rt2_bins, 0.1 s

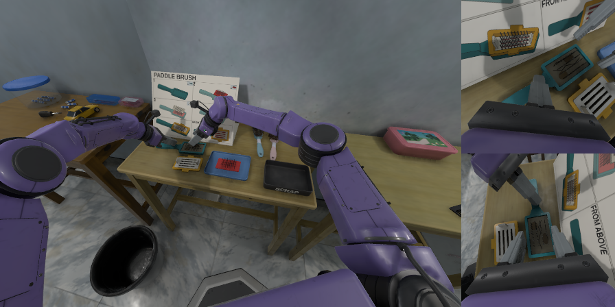R 670 29 70, 21 62 -75, 95 -32 0, 53. L 707 133 33, 32 -57 -75, -88 -48 -1, 0. Base. Head -12 46. Camera 124 -18 510, 68 -14 -72, -21 -98 0

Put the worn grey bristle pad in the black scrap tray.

0 128 129 123 128 128 128 112 128 128 128 128 128 128 255 128 128 128 128 128
